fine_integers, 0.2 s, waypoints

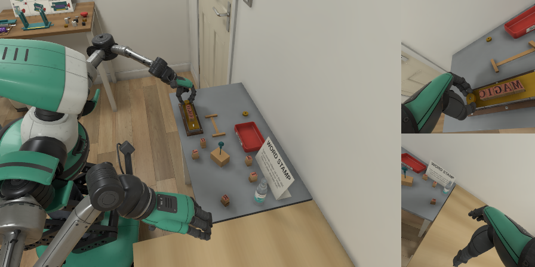R 490 -359 227, 0 0 -100, 100 0 0, 96, tips 15 -12 123, 21 106 124, 4 106 125, -13 107 122, -28 104 102. L 536 302 43, 0 -1 -100, -92 -40 1, 22, tips 17 -29 124, 23 -66 125, 5 -66 124, -9 -40 61, -21 -40 55. Camera 520 -605 765, 6 69 -72, 99 -10 -1
49049,-35861,22652,22211,22213,-4,9600,1496,-1204,12306,2111,10565,12424,395,10633,12532,-1254,10669,12163,-2815,10436,10223,53623,30249,4322,26203,-17122,127,2218,1660,-2922,12377,2296,-6637,12486,549,-6643,12438,-947,-4023,6126,-2083,-3963,5526

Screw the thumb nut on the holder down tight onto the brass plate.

49062,-35883,22604,22214,22213,5,9600,1492,-1200,12307,2112,10562,12425,393,10631,12533,-1256,10666,12164,-2816,10434,10224,53645,30265,4283,29458,-10816,62,1948,1692,-3043,12361,2284,-6588,12474,550,-6552,12439,-955,-4027,6126,-2111,-3958,5541
